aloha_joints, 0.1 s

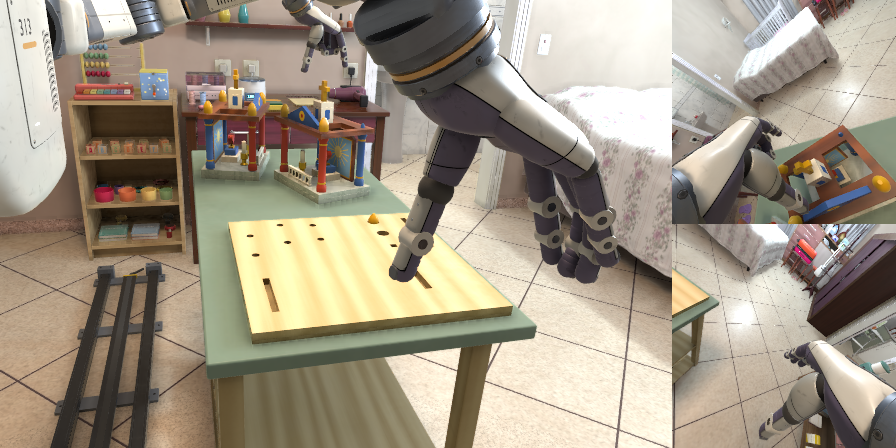R joints 5 110 -2 116 -89 51 -149, 484 -419 287, 0 0 -100, 100 0 0, 96, tips 15 -12 123, 21 106 124, 4 106 125, -13 107 122, -28 104 102. L joints 90 71 -72 75 67 -71 23, 620 578 310, 5 7 -100, -94 -34 -8, 70, tips 15 11 123, 16 -105 124, 6 -44 77, -10 -40 66, -21 -39 60. Torso joints 671. Base. Camera 294 -704 439, 26 89 -38, 96 -26 5
[1.580, 1.233, -1.253, 1.304, 1.162, -1.236, 0.397, 0.73, 0.015, 0.011, 0.123, 0.016, -0.105, 0.124, 0.006, -0.044, 0.077, -0.010, -0.040, 0.066, -0.021, -0.039, 0.060, 0.087, 1.922, -0.041, 2.023, -1.548, 0.885, -2.602, 1.00, 0.015, -0.012, 0.123, 0.021, 0.106, 0.124, 0.004, 0.106, 0.125, -0.013, 0.107, 0.122, -0.028, 0.104, 0.102, 0.671, 0.000, 0.000, 0.000]

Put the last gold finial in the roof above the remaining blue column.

[1.579, 1.233, -1.253, 1.304, 1.162, -1.236, 0.397, 0.76, 0.015, 0.013, 0.123, 0.016, -0.106, 0.123, 0.006, -0.044, 0.076, -0.010, -0.040, 0.066, -0.021, -0.039, 0.060, 0.087, 1.922, -0.041, 2.023, -1.548, 0.885, -2.602, 1.00, 0.015, -0.012, 0.123, 0.021, 0.106, 0.124, 0.004, 0.106, 0.125, -0.013, 0.107, 0.122, -0.028, 0.104, 0.102, 0.671, 0.000, 0.000, 0.000]
